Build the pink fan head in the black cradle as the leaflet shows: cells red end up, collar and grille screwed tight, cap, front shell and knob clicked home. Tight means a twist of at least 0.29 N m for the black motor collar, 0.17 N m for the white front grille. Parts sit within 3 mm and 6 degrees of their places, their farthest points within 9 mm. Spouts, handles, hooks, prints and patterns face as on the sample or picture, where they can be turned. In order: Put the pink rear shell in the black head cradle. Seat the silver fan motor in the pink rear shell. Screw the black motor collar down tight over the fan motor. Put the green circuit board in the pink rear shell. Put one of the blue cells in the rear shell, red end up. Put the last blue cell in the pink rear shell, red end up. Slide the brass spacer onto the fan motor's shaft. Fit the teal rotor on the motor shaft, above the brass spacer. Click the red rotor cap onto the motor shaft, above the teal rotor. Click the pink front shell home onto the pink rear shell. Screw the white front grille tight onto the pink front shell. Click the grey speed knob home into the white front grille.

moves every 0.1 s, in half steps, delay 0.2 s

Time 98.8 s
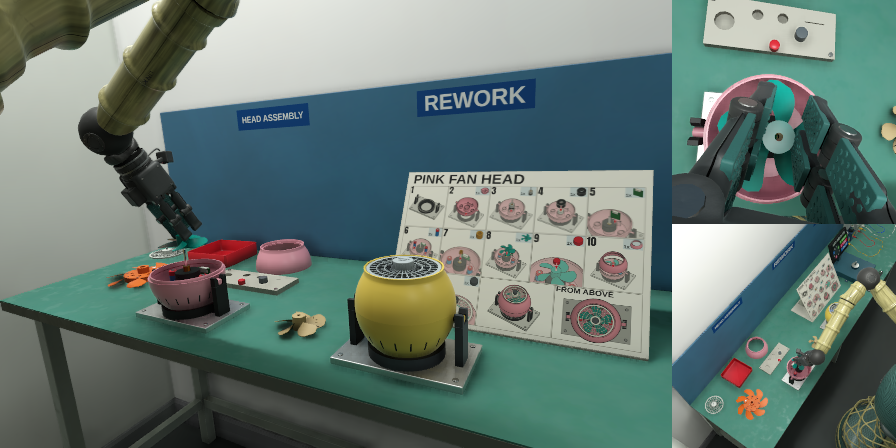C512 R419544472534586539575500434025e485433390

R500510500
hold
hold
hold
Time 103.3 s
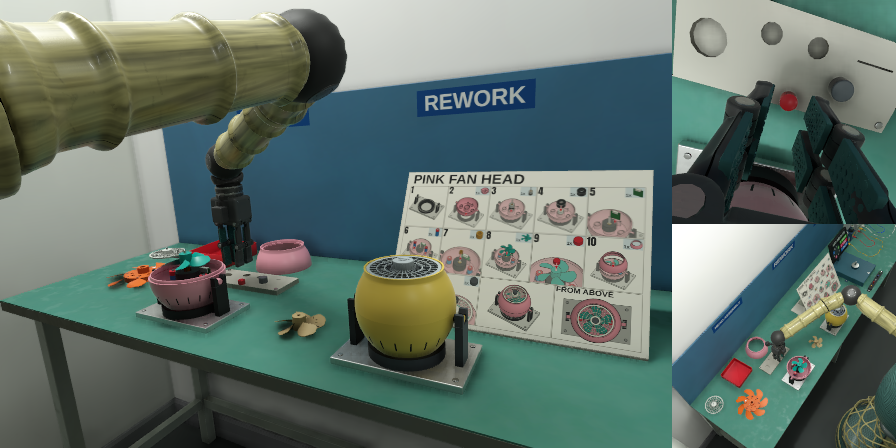C512 R437571504500600500586500449028e492475403

R505532497
R503546497
R501548498
R501538498
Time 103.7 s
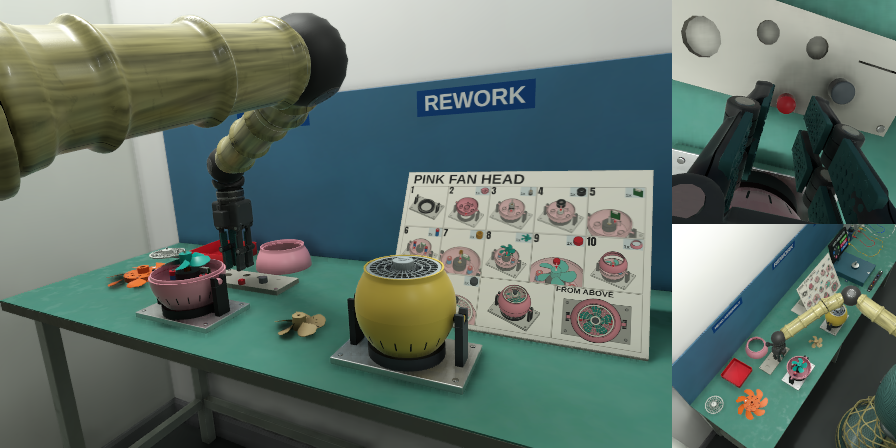C512 R438576504500600500586500449028e492478403

R500526500
R500512500
hold
hold
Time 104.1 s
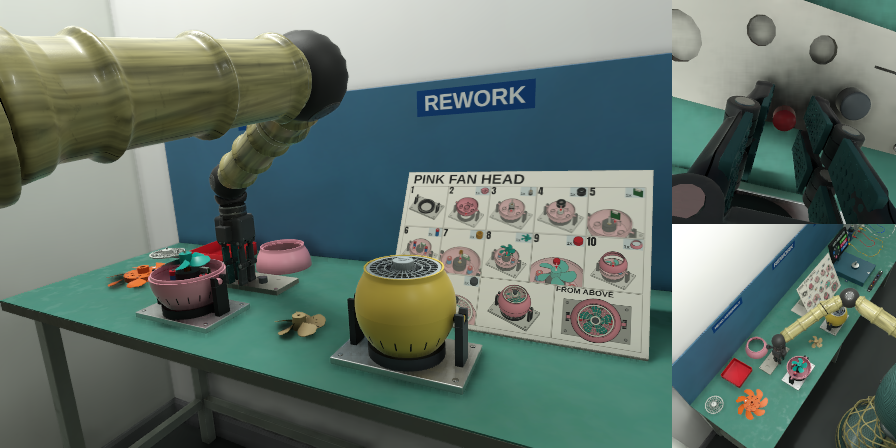C512 R438583504500600500586500449028e492481404

R500498500500500500472
R500500500
hold
hold
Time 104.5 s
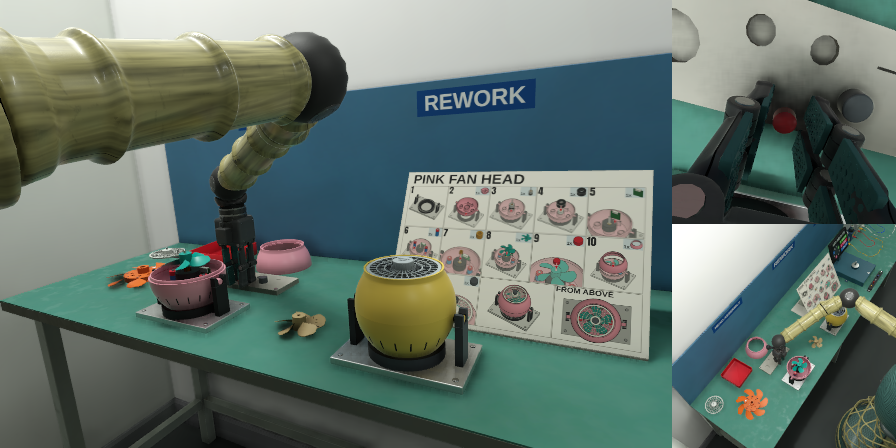C512 R438583504500600500586500449025e492481404

hold
hold
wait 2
R500480500
R499458498
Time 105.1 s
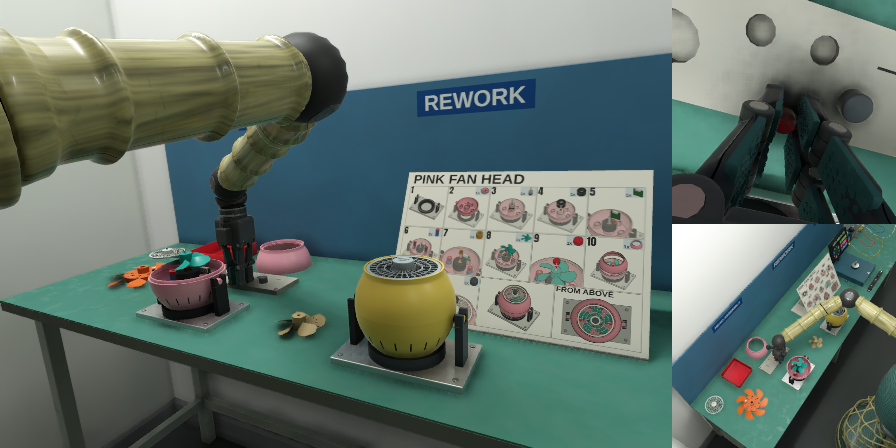C512 R438583504500600500586500449014e492481404

R493434488
R486420477498500499500
R479412466
R472416456
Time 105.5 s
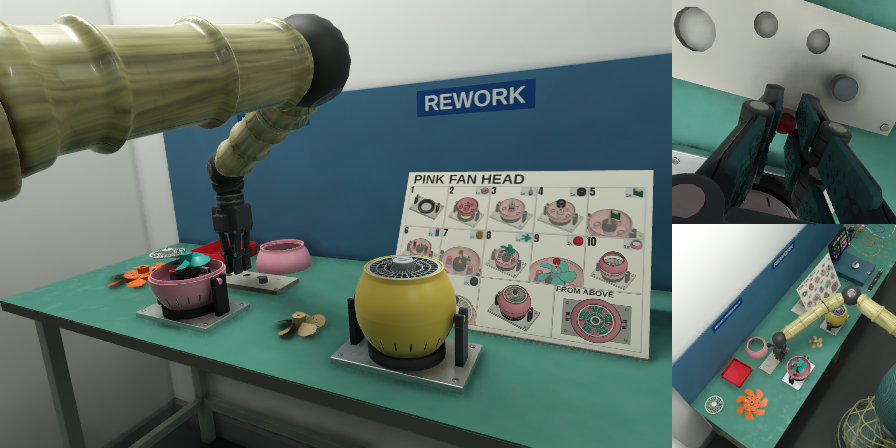C512 R437570501500600501586500449014e493473402

R468422448e517450472
R464428441
R460438433
R455448428
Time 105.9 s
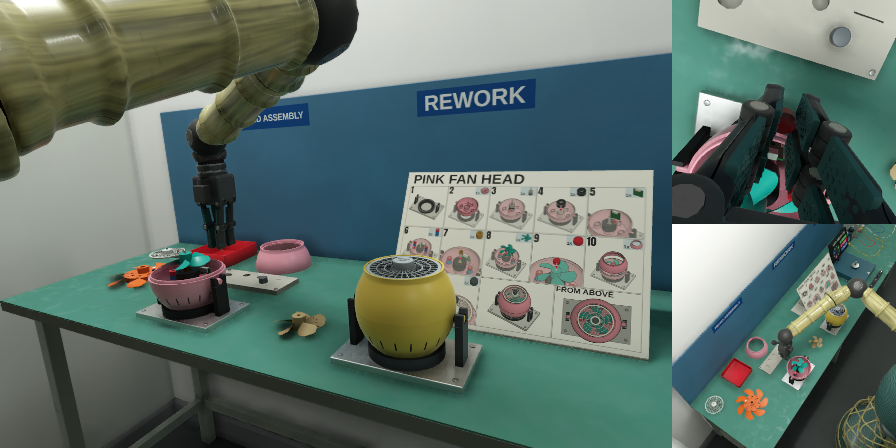C512 R430553490500600501586500449014e497461395

R453466423
R456486426
R470510449
R483528474
